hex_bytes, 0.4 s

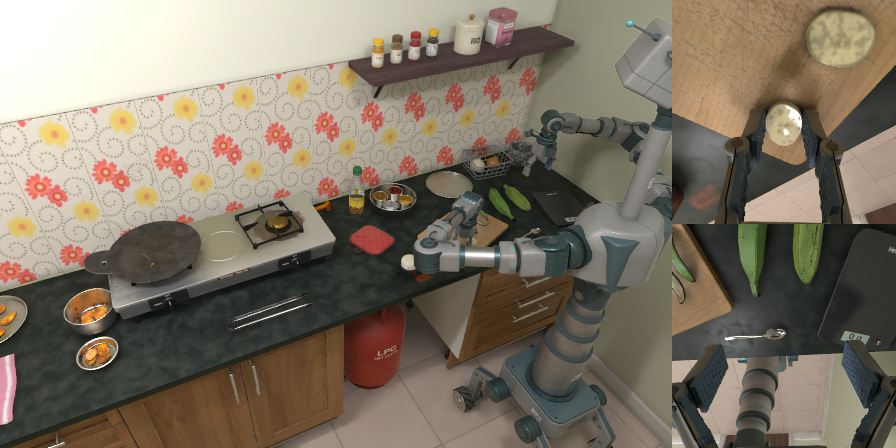R 772 1058 1588, 0 100 1, 91 0 40, 96. L 463 1248 1357, -1 100 0, 96 1 -29, 32. Base. Camera 2121, 0 64 77, 100 0 0

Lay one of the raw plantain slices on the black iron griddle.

80080080080080080000080A7F66C77F87FC6C8B3F800800800
